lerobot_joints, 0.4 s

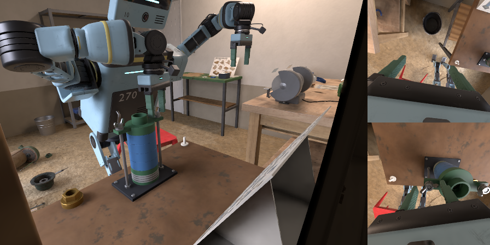R joints 137 38 -96 116 -73 90 59, 423 -142 228, 1 0 -100, 30 -95 1, 56. L joints -1 132 42 99 127 -91 34, 455 335 349, 0 0 -100, 0 -100 0, 110. Torso joints 418. Base. Camera 935 -555 422, -65 68 -34, 73 68 -2
{"right_j1.pos": 136.7, "right_j2.pos": 38.2, "right_j3.pos": -95.7, "right_j4.pos": 116.0, "right_j5.pos": -72.6, "right_j6.pos": 89.5, "right_j7.pos": 59.5, "right_grip.pos": 51, "left_j1.pos": -1.2, "left_j2.pos": 132.0, "left_j3.pos": 42.2, "left_j4.pos": 98.7, "left_j5.pos": 127.4, "left_j6.pos": -91.2, "left_j7.pos": 33.9, "left_grip.pos": 100, "t1.pos": 417.6, "forward.pos": 0.0, "left.pos": 0.0, "turn_left.pos": 0.0}

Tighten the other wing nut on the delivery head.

{"right_j1.pos": 132.0, "right_j2.pos": 38.5, "right_j3.pos": -90.5, "right_j4.pos": 116.3, "right_j5.pos": -74.9, "right_j6.pos": 92.6, "right_j7.pos": 4.9, "right_grip.pos": 51, "left_j1.pos": -1.4, "left_j2.pos": 132.0, "left_j3.pos": 42.1, "left_j4.pos": 98.8, "left_j5.pos": 127.4, "left_j6.pos": -91.1, "left_j7.pos": 33.9, "left_grip.pos": 100, "t1.pos": 418.5, "forward.pos": 0.1, "left.pos": 0.0, "turn_left.pos": 0.0}
